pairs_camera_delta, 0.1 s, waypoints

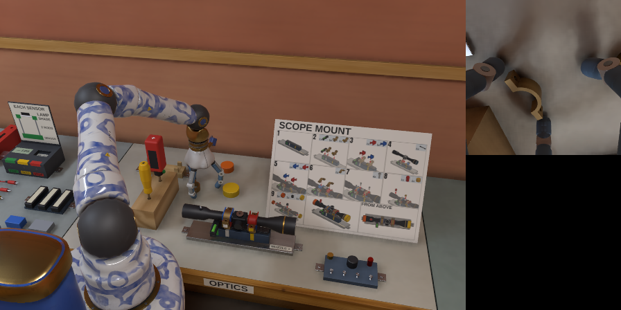R -100 97 1437, 2 82 57, 57 46 -68, 84, tips 0 -51 147, 43 25 147, -43 25 147. Base. Camera 915, -3 -82 -57

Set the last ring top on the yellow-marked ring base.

position x=+0 y=+0 z=+0 rotation rx=+0.7 ry=+0.4 rz=+0.1 grip=+1 thumb thumb_x=+0 thumb_y=+1 thumb_z=+0 index index_x=+0 index_y=+0 index_z=+0 middle middle_x=+1 middle_y=-1 middle_z=+0 | base forward=+0 left=+0 turn_left=+0.0
